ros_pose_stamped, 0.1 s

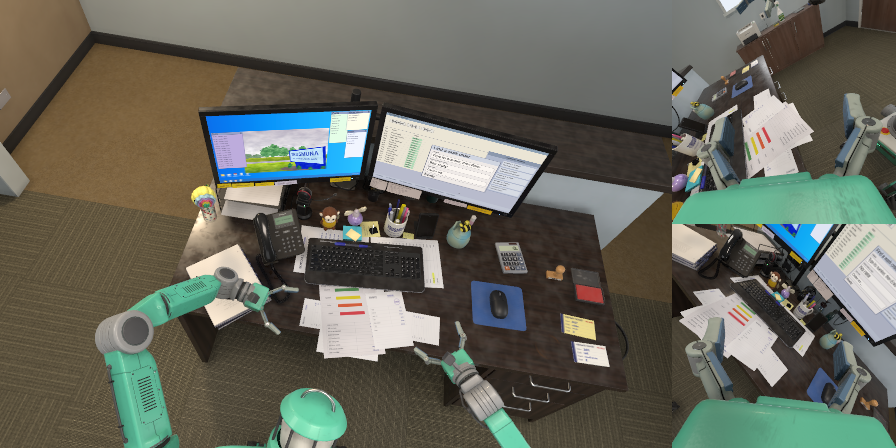R 431 -376 335, 86 40 -33, 50 -81 31, 116. L 504 49 258, -26 -94 -24, -93 31 -19, 116. Base. Camera -39 -21 1565, 56 -4 -83, 5 -100 7
right_pose: {position: {x: 0.4315, y: -0.3760, z: 0.3355}, orientation: {x: -0.755, y: -0.308, z: -0.577, w: 0.028}}
right_gripper: {position: 0.1160}
left_pose: {position: {x: 0.5041, y: 0.0495, z: 0.2581}, orientation: {x: 0.413, y: -0.672, z: 0.420, w: 0.448}}
left_gripper: {position: 0.1160}
base: {forward: 0.0000, left: 0.0000, turn_left: 0.000}

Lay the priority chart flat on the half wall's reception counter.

right_pose: {position: {x: 0.4303, y: -0.3788, z: 0.3351}, orientation: {x: -0.756, y: -0.306, z: -0.578, w: 0.029}}
left_pose: {position: {x: 0.5025, y: 0.0464, z: 0.2593}, orientation: {x: 0.413, y: -0.673, z: 0.419, w: 0.447}}
base: {forward: 0.0002, left: -0.0005, turn_left: 0.000}
